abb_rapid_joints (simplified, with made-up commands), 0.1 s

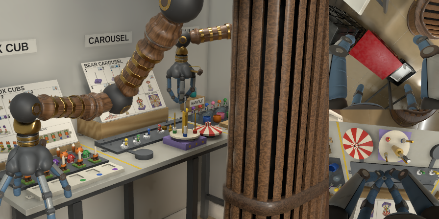R joints 56 77 -104 108 73 -81 1, 632 -268 995, 1 0 -100, 59 81 1, 9, tips 0 -14 179, 14 1 179, 0 14 178, -14 0 179. L joints -3 42 101 117 -42 -102 -23, 249 653 901, 0 0 -100, 0 -100 0, 195, tips 0 110 179, 110 0 179, 0 -110 179, -110 0 179. Torso joints 484. Base. Camera -886 1140 1487, 73 -63 -25, -65 -76 0
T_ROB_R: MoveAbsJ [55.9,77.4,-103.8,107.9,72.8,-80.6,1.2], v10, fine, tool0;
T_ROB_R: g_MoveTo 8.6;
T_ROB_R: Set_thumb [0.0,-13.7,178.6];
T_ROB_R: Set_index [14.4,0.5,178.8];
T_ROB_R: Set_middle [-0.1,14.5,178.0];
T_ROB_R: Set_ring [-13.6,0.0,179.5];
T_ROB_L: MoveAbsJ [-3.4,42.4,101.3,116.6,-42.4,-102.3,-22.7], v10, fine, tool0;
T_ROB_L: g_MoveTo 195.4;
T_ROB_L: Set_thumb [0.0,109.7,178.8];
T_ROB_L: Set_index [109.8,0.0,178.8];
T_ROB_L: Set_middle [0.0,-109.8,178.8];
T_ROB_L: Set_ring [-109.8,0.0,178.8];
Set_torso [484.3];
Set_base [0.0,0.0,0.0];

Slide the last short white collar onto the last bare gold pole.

T_ROB_R: MoveAbsJ [60.6,78.2,-102.2,115.4,73.7,-83.9,18.0], v300, fine, tool0;
T_ROB_R: g_MoveTo 0.0;
T_ROB_R: Set_thumb [0.0,-4.4,172.8];
T_ROB_R: Set_index [-1.7,-0.6,169.6];
T_ROB_R: Set_middle [0.3,1.1,170.1];
T_ROB_R: Set_ring [3.7,-0.1,169.8];
T_ROB_L: MoveAbsJ [-3.5,42.4,101.3,116.5,-42.4,-102.2,-22.6], v10, fine, tool0;
Set_base [-0.1,0.0,0.0];
